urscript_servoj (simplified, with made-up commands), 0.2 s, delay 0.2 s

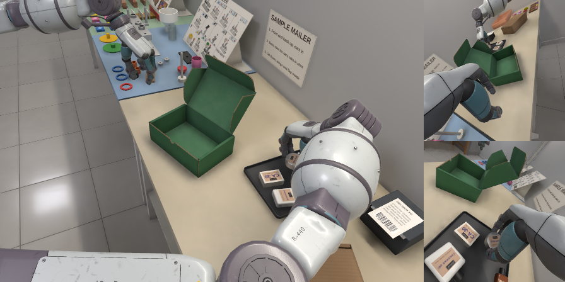R joints 121 47 -81 64 115 -71 -63, 910 -338 69, 6 -1 -100, 29 96 0, 46, tips 22 25 153, 30 91 154, 6 91 154. L joints 121 58 -74 103 104 -68 -24, 743 203 152, 0 0 -100, -39 92 0, 23, tips 21 -28 153, 22 -88 155, 9 -54 92. Torso joints 275. Base. Camera 285 -591 690, 53 51 -68, 73 -68 6
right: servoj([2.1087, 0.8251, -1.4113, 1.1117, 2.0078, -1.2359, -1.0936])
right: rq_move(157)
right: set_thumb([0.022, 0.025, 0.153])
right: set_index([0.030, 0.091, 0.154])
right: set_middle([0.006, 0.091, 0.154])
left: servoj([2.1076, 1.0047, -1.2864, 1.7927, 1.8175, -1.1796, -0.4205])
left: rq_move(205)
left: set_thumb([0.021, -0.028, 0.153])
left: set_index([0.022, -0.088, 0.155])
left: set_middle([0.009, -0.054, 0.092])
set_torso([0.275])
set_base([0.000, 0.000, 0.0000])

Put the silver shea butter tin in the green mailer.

right: servoj([2.1310, 0.8400, -1.3925, 1.1596, 2.0108, -1.2903, -1.1011])
right: rq_move(189)
right: set_thumb([0.023, 0.035, 0.152])
right: set_index([0.029, 0.083, 0.153])
right: set_middle([0.006, 0.088, 0.153])
left: servoj([2.1082, 1.0074, -1.2854, 1.7962, 1.8178, -1.1793, -0.4197])
left: set_index([0.022, -0.089, 0.155])
left: set_middle([0.009, -0.055, 0.092])
set_base([0.000, 0.000, -0.0001])
